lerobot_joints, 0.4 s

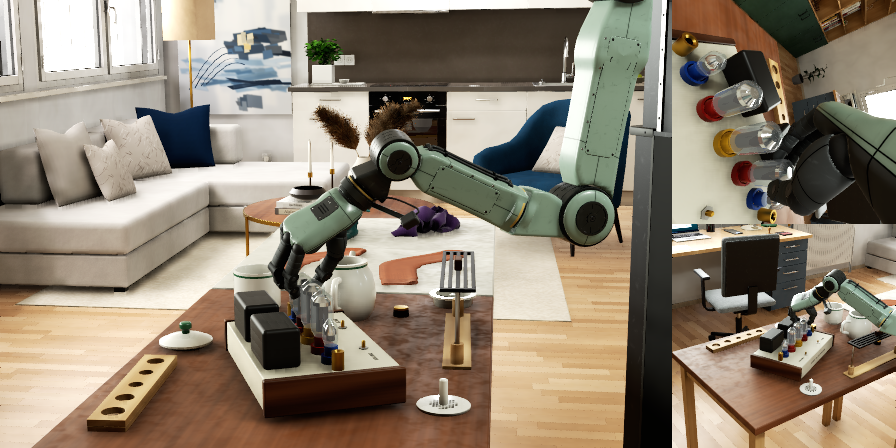R joints 11 3 113 -12 -73 -27, 583 -151 145, 3 -48 -88, 100 10 -2, 26, tips 19 32 148, 31 77 150, 9 78 150, -13 52 68. Torso joints 694. Base. Camera 1220 1371 548, -41 -89 -18, -91 42 -1
{"j1.pos": 10.6, "j2.pos": 2.9, "j3.pos": 112.8, "j4.pos": -12.2, "j5.pos": -72.7, "j6.pos": -27.1, "grip.pos": 22, "thumb_x.pos": 19.0, "thumb_y.pos": 32.4, "thumb_z.pos": 148.2, "index_x.pos": 30.6, "index_y.pos": 76.5, "index_z.pos": 150.0, "middle_x.pos": 8.8, "middle_y.pos": 77.8, "middle_z.pos": 149.8, "ring_x.pos": -13.4, "ring_y.pos": 52.1, "ring_z.pos": 67.8, "t1.pos": 694.4, "forward.pos": 0.0, "left.pos": 0.0, "turn_left.pos": 0.0}

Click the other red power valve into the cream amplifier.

{"j1.pos": 10.6, "j2.pos": 2.3, "j3.pos": 110.6, "j4.pos": -12.4, "j5.pos": -70.0, "j6.pos": -26.6, "grip.pos": 9, "thumb_x.pos": 24.2, "thumb_y.pos": 74.9, "thumb_z.pos": 130.3, "index_x.pos": 27.3, "index_y.pos": 54.7, "index_z.pos": 142.0, "middle_x.pos": 7.3, "middle_y.pos": 56.3, "middle_z.pos": 140.4, "ring_x.pos": -13.4, "ring_y.pos": 52.1, "ring_z.pos": 67.8, "t1.pos": 694.1, "forward.pos": 0.0, "left.pos": 0.0, "turn_left.pos": 0.0}
